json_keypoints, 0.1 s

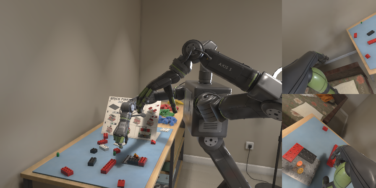R 435 -47 895, -1 -8 -100, 25 96 -8, 34, tips 15 13 109, 15 80 110, 7 44 74, -10 41 66, -21 39 59. L 276 404 1228, 0 0 -100, -100 0 0, 96, tips 15 12 123, 21 -106 124, 4 -106 125, -13 -107 122, -28 -104 102. Base. Camera 313 1139 1410, 3 -98 -18, -100 -3 3
{"right": {"points": [436.5, -36.6, 1014.5, 427.9, -72.5, 897.2, 441.5, -20.8, 892.7], "thumb": [14.9, 13.2, 109.3], "index": [15.3, 80.1, 110.0], "middle": [6.5, 43.7, 73.9], "ring": [-9.5, 40.5, 66.0], "little": [-21.4, 39.3, 59.2]}, "left": {"points": [276.2, 404.0, 1347.7, 218.2, 403.7, 1227.7, 334.2, 403.7, 1227.6], "thumb": [15.0, 12.0, 123.1], "index": [21.1, -105.7, 124.2], "middle": [4.0, -106.2, 125.3], "ring": [-12.6, -106.9, 121.5], "little": [-28.2, -104.4, 102.2]}, "base": [0.0, 0.0, 0.000]}

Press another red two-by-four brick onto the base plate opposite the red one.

{"right": {"points": [478.2, -65.0, 1014.7, 467.1, -99.0, 897.0, 484.4, -48.1, 893.0], "thumb": [14.9, 13.0, 109.3], "index": [15.3, 80.2, 109.9], "middle": [6.6, 43.7, 73.9], "ring": [-9.6, 40.6, 65.8], "little": [-21.1, 38.6, 59.6]}, "left": {"points": [276.2, 403.3, 1347.8, 218.2, 403.0, 1227.8, 334.2, 403.1, 1227.8]}, "base": [0.1, 0.0, 0.000]}
